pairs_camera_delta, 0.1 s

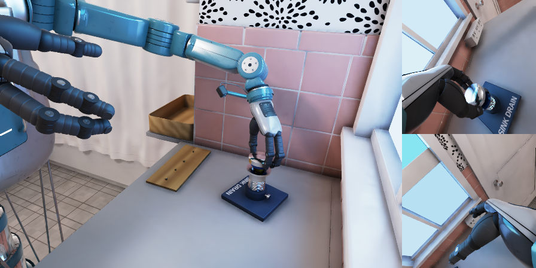R -110 -58 284, 83 13 55, 31 70 -64, 96, tips 15 -12 123, 21 106 124, 4 106 125. L 151 57 683, -3 90 44, -38 -42 83, 54, tips 15 -11 124, 24 -80 125, 6 -79 125. Base. Camera 469, 3 -90 -43

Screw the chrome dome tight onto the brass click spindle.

R: position x=+0 y=+0 z=+0 | L: position x=-1 y=+0 z=-1 rotation rx=+0.2 ry=-17.1 rz=-8.1 grip=+3 thumb thumb_x=+1 thumb_y=+1 thumb_z=+0 index index_x=+0 index_y=-3 index_z=+0 middle middle_x=+0 middle_y=-2 middle_z=+0 | base forward=+0 left=+0 turn_left=+0.0
